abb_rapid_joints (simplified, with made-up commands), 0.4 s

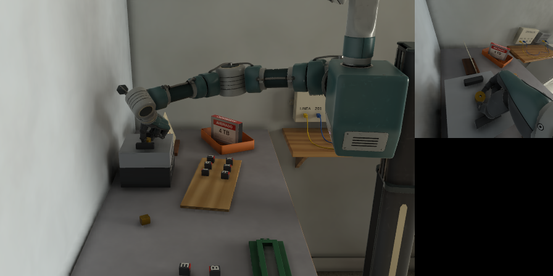R joints 84 15 -89 58 53 -117 167, 665 -174 144, 35 -23 -91, -54 -84 1, 11, tips 13 28 124, 15 65 124, 6 45 63, -10 43 56, -22 41 51. Torso joints 655. Base. Camera 273 1168 690, 13 -92 -37, -99 -14 -1
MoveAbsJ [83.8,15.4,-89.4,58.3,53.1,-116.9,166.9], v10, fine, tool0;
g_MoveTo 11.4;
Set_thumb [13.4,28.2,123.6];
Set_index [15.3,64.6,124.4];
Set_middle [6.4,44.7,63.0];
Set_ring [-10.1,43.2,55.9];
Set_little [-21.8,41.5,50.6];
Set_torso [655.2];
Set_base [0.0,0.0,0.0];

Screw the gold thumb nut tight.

MoveAbsJ [84.0,15.3,-89.8,58.0,53.5,-116.6,166.8], v10, fine, tool0;
g_MoveTo 0.0;
Set_thumb [17.5,36.2,122.2];
Set_index [16.3,58.7,123.4];
Set_middle [6.4,44.8,63.0];
Set_ring [-10.2,43.4,55.7];
Set_little [-21.4,41.5,50.6];
Set_base [0.0,-0.1,0.0];
